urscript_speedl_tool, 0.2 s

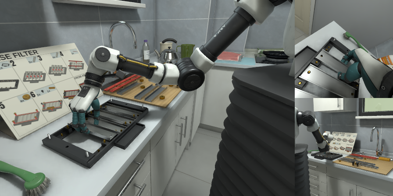R -201 321 468, 1 100 0, -47 0 -88, 33, tips 15 23 125, 23 70 125, 6 70 125, -10 43 56, -22 42 51. Base. Camera 359, -1 43 91, 100 2 0

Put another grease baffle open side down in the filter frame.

speedl(in_tool([0.000, 0.001, 0.040, 0.00, 0.00, 0.00]), a=5)
rq_move(207)
set_thumb([0.000, 0.000, 0.000])
set_index([0.000, 0.000, 0.000])
set_middle([0.000, 0.000, 0.000])
set_ring([0.000, 0.000, 0.000])
set_little([0.000, 0.000, 0.000])
set_base([0.000, 0.000, 0.00])
